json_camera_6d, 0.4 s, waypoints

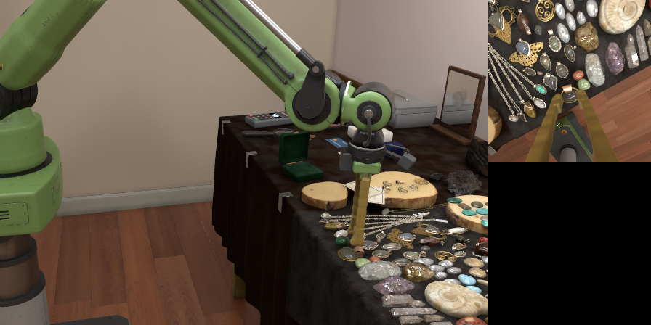R 220 137 1015, -2 93 38, -7 37 -93, 29. Camera 1311, 2 -93 -37
{"arm": {"position": [0.220, 0.137, 1.015], "rotation": [0.998, 0.047, -0.051, -0.065, 0.373, -0.925], "gripper": 0.029}}

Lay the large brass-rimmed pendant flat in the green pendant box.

{"arm": {"position": [0.232, 0.150, 1.024], "rotation": [0.991, 0.068, -0.111, -0.129, 0.372, -0.919], "gripper": 0.029}}
